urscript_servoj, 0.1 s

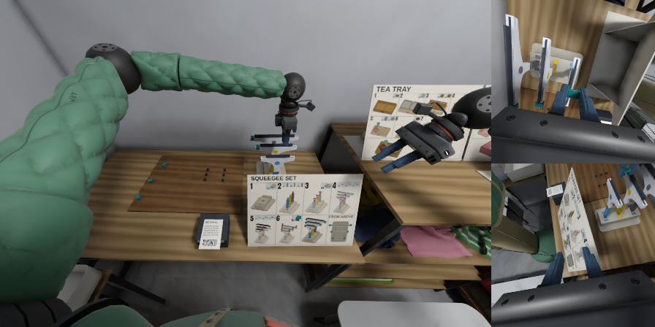R joints 112 86 -105 128 -54 72 123, 532 -351 375, -5 62 -79, 100 9 0, 36. L joints 103 21 -101 102 100 -78 -5, 713 -97 308, 0 -6 -100, -100 -9 1, 22. Torso joints 693. Base. Camera 144 3 698, 73 8 -68, 11 -99 0
servoj([1.9622, 1.5052, -1.8364, 2.2398, -0.9367, 1.2565, 2.1531]) # right
rq_move(172) # right
servoj([1.7891, 0.3653, -1.7563, 1.7861, 1.7540, -1.3568, -0.0941]) # left
rq_move(203) # left
set_torso([0.693])
set_base([0.000, 0.000, 0.0000])

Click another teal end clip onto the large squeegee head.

servoj([1.9640, 1.5042, -1.8348, 2.2425, -0.9367, 1.2565, 2.1574]) # right
servoj([1.7567, 0.2989, -1.7733, 1.7428, 1.7174, -1.3379, -0.0686]) # left
rq_move(254) # left
